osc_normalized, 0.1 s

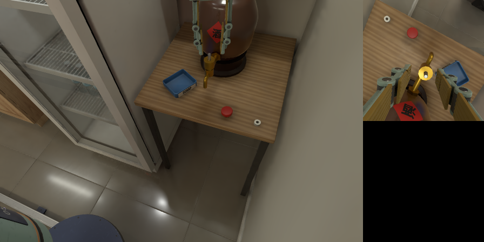R 784 -395 245, -1 0 -100, -33 95 0, 54. Base. Camera 207 -575 720, 49 28 -83, 37 -92 -9

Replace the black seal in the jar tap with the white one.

[0.016, 0.018, -0.013, -0.002, 0.004, -0.146, 0.39, 0.000, 0.000, 0.000]
